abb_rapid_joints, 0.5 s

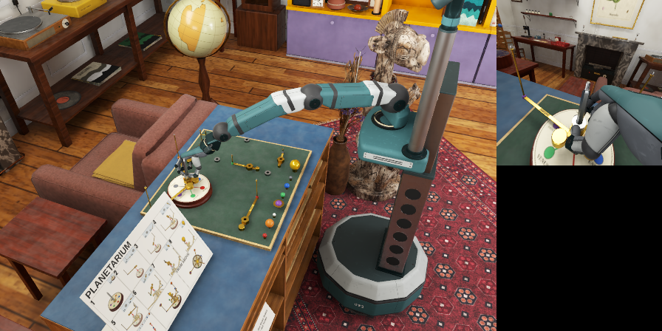R joints -34 74 38 20 46, 740 497 103, 1 53 -85, 100 -2 0, 11, tips 18 29 107, 18 64 108, 7 45 63. Torso joints 667. Base. Camera -15 1523 1241, 32 -68 -66, -92 -39 -4
MoveAbsJ [-33.8,74.0,38.4,20.3,46.2], vmax, fine, tool0;
g_MoveTo 10.5;
Set_thumb [17.8,28.7,106.7];
Set_index [18.1,63.7,108.0];
Set_middle [6.6,44.7,63.1];
Set_torso [667.0];
Set_base [0.0,0.0,0.0];

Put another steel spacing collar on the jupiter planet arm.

MoveAbsJ [-33.8,75.8,37.6,19.2,46.2], vmax, fine, tool0;
g_MoveTo 0.0;
Set_thumb [17.4,31.2,105.0];
Set_index [18.9,58.5,105.5];
Set_middle [6.6,44.8,63.1];
